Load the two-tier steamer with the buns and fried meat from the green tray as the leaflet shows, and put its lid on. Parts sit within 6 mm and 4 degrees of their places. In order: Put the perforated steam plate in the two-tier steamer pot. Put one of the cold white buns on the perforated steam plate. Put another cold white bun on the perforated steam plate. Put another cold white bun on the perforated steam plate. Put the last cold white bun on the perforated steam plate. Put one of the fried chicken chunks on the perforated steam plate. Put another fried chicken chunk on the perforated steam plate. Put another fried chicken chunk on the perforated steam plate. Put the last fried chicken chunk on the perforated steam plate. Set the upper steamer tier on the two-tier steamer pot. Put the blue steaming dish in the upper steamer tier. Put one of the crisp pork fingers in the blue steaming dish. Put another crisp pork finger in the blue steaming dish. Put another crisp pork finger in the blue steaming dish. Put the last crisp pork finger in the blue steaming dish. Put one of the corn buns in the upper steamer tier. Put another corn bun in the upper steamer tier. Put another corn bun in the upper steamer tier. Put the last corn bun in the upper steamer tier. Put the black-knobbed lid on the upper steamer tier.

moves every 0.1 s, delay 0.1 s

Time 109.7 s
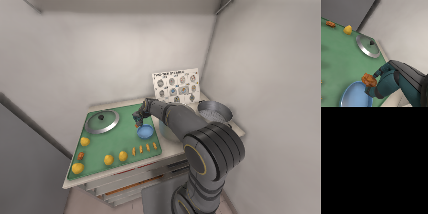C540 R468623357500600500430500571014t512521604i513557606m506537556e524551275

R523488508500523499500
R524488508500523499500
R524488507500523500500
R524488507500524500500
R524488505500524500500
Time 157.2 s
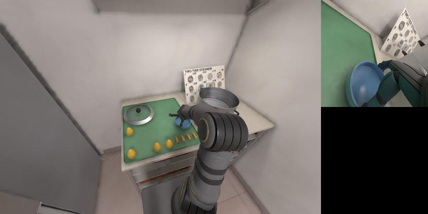C541 R540644379501600500541500591081t514479597i518599599m503598601e535554289

R500434501
R500432500t498506502i499486505m500493501
R499431501t498507503i499485506m500493502
R500431500
R502433501
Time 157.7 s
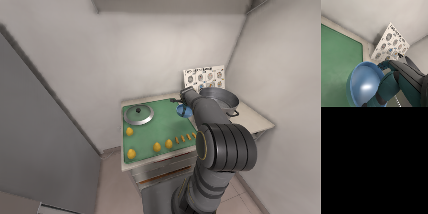C541 R540615379501600500541500591081t513479598i518598599m503597601e530551278

R515443504
R531457508
R549475512
R559488515
R566497516t500506502i498484505m501493501e528507523
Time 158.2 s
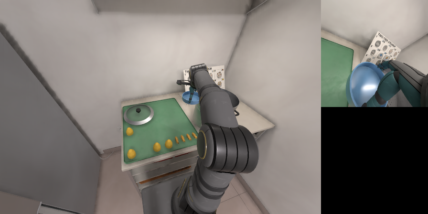C541 R551590380500600500541500591081t512479598i519598600m503597601e534550278

R567500516e532510524
R566505515
R562511515i499486505
R554526513500500500500
R544539511
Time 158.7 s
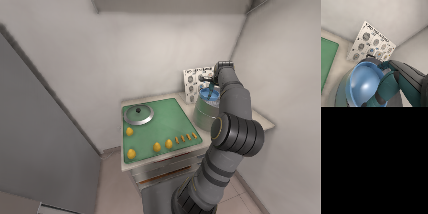C541 R580594389500600500541500591081t514479598i518598599m503597601e548558292

R532544508
R523540505t497505502i499484505m501492502
R513530503
R506521501
R502511501
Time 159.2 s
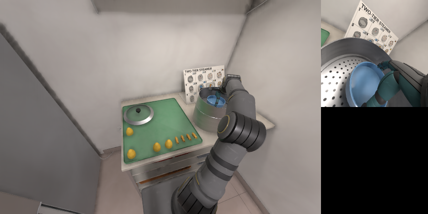C541 R592611392500600499541501591081t513479598i518598600m503597601e554562295

R500504500
hold
hold
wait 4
R499499501
Rt500505502i498484505
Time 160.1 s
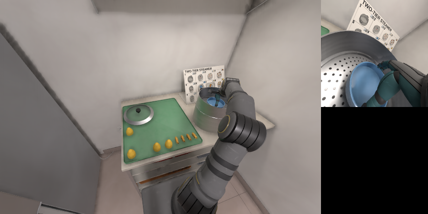C541 R593613392500600500541500591081t513479598i518597600m504597601e554562295

hold
hold
R500506499
R500512499
R500515499
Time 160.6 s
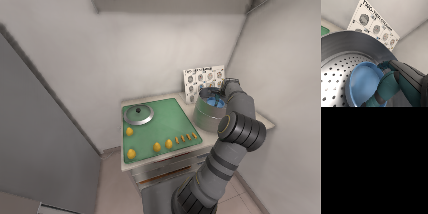C541 R592614392500600500541500591081t514479598i518597600m503596601e554562295

R499514500t499504502i499488504m501494501
R499509500t499501501i500496502m500498501
Rt500499500i500501500m500501500
Rt500499499i500501499m500502499
Rt500499498i500501499m500502498
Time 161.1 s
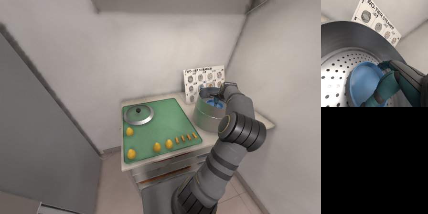C540 R592618392500600500541500591081t514477597i518600599m503598601e554562295

Rt502498498i500501499m500502498
Rt497495496i500506495m500507495
Rt498492492i500512490m500512491
Ri500509492m500510492
Rt500497496
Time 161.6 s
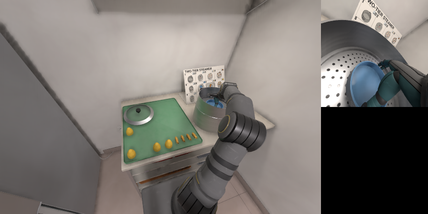C541 R592618392500600500541500591081t513469590i518610590m503609593e554562295

Ri500500499
hold
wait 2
R500491501
R500481501
R500467500
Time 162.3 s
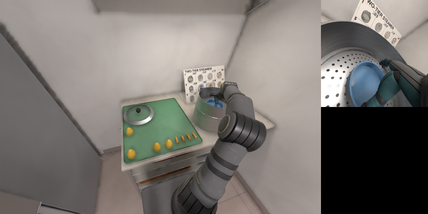C541 R592617392500600500541500591081t513469589i518610589m503611591e554562295

R500458499
R501452496
R502451492
R504457487
R505466484
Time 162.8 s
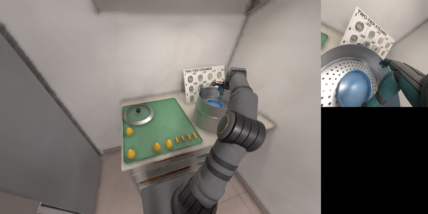C541 R593596389500600500541500591081t513469589i518610589m503611591e552561294

R504478484
R504486488
R502493493
hold
hold
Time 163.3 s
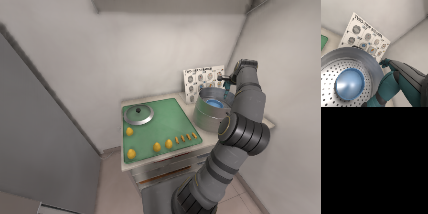C540 R595589385500600500541500591081t513469589i518610589m503611591e551559292

hold
Ri499500501
Rt500502502i499498503m500494503
R500500501501500500500t500508507i497491508m500467507
Rt501514511i496484512m501438492
Rt502517511i496482511m502437472
R499499500t502514508m502459466
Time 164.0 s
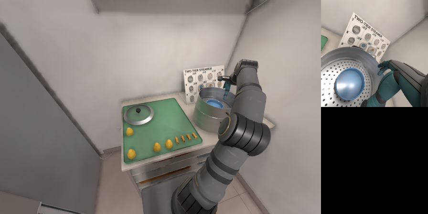C541 R595589384500600500541500591081t513478597i515600599m504564593e551559291

hold
Rt501504502
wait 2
Rt499500500
Rt498503501i500496502
R496500498500498500500t498508501i500489502
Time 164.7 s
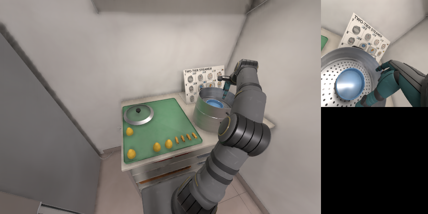C541 R594589384500600501541499591061t515489603i513590603m505537563e551559291

R491501493500495500500t498513501
R483501487500490500500t499512500
R476502482499485500500t500505500i500495500
R469503477499482500500t500501500i499498500
R465503475499479500500t500506500i500493500m500500499
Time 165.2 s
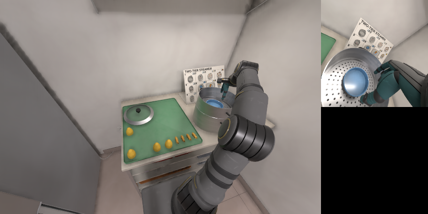C541 R588590379500600500528500596042t513503604i513577605m505537563e546555284

R463503473500479501500t500502500i500497500
R462504473500478501500t500506500i500495500
R463508472499478501500t500499500i500501500
R462514472499477500500
R465527474499478500500
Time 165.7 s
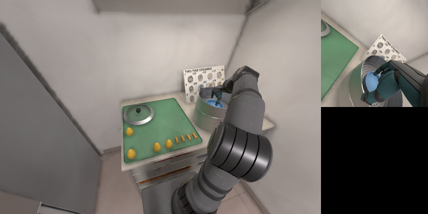C540 R572592367500600500495500600036t513506604i513573605m506537562e532551275

R467539476499480501500e473499490
R473551481499484501500
R479557485499488501500
R484559488499490500500
R487557490500492500500
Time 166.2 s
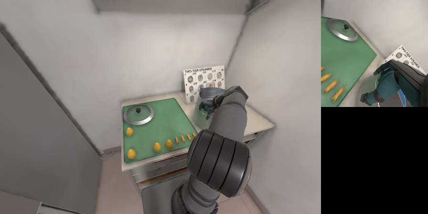C541 R561611356500600500469500595038t513505604i513574605m506537562e527549270

R490552492500494500500
R493545495500496500500
R496534497
R498523499
R499513500
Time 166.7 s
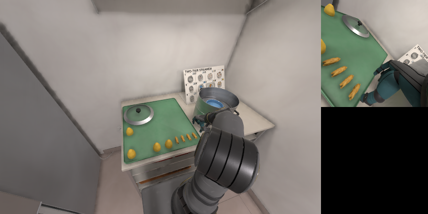C540 R555633355500600500462500593038t513505604i513574605m506537562e530551274

hold
hold
hold
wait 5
R501507500
R502515500
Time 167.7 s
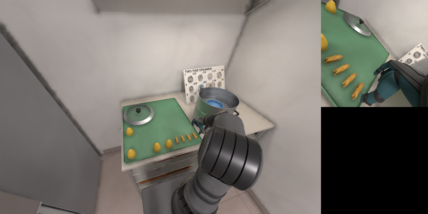C540 R555635355500600500462500593038t513505604i513574605m506537562e530551274

R503524500
R502529500500500501500
R501530500
R501527500
R500521500
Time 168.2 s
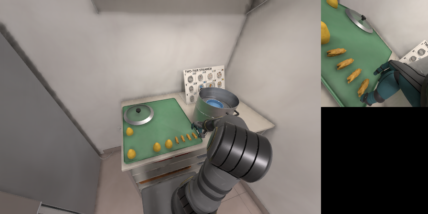C540 R556645354500600500462500593038t513505604i513574605m506537562e537552277

R500515500
R500508501
hold
hold
Rt500503500i500498500
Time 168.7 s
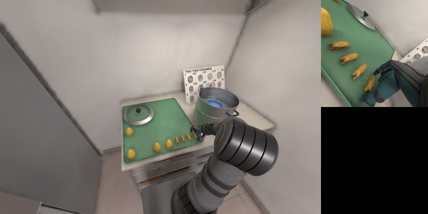C540 R556652354500600500462500593038t513505604i513574605m506537562e542553280

R500500500t500508500i500492500
Rt500512500i500488500
Rt500501500i500499500
Rt500503500i500497500m500500499
Rt500504500m500500497
Rt500505500i500495500
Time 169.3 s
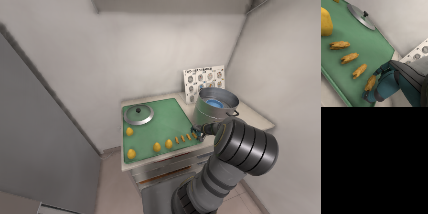C540 R556652354500600500462500593031t513510605i513569606m506537562e542553280

Rt500506499i500494499m500500497
Rm500500497
hold
Ri501495500m500500498
hold
R500498501
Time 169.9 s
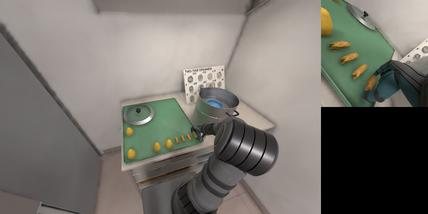C540 R556652354500600500462500593029t513511604i512568605m506537557e542553280

R500490501
R501479501
R502464502500502500500
R504452504500505500500
R506443506499508500500
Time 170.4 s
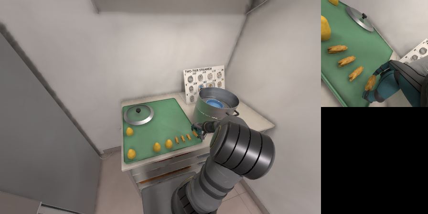C540 R556645355500600500463500593029t513511604i513568605m506537556e537552277

R508438508499510500500
R509436509499511500500e474500490
R509435510500512500500
R510436510500512500500
R510437510500513500500
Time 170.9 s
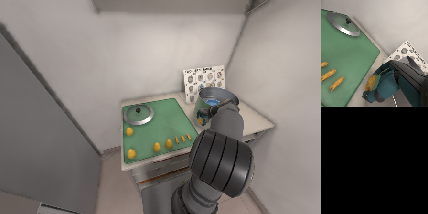C540 R560618358500600500477500597029t512511604i513568605m506537556e525551272

R513442512500516500500
R515450515500519500500
R517467517500521500500
R518482518500522500500t501506500i500494499
R518494518500523500500
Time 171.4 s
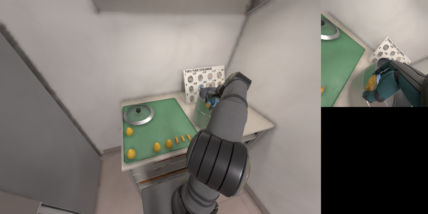C541 R569591362500600499506501600028t513511604i513567605m506537556e528549271

R518498518501523500500
R518500518501523500500
R517500518501523500500
R518502518500523500500
R518504517500523500500
